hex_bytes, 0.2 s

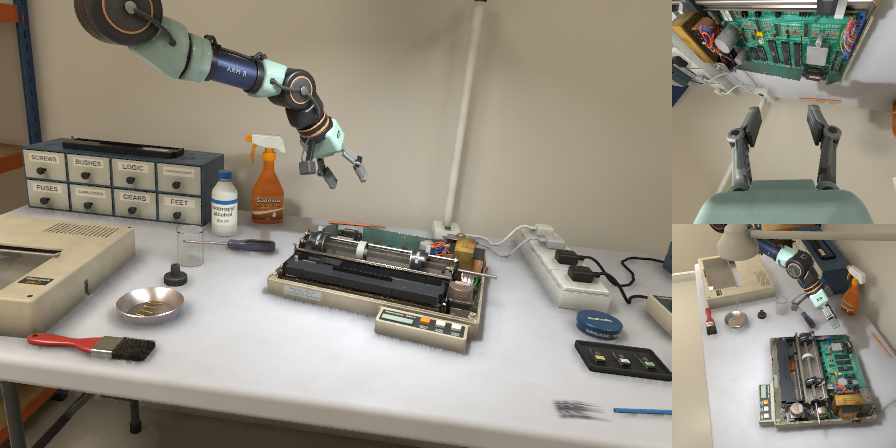R 41 241 1032, 51 76 39, -84 36 40, 60. Base. Camera 423, 2 32 95, 100 -8 0

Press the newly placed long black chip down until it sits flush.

done
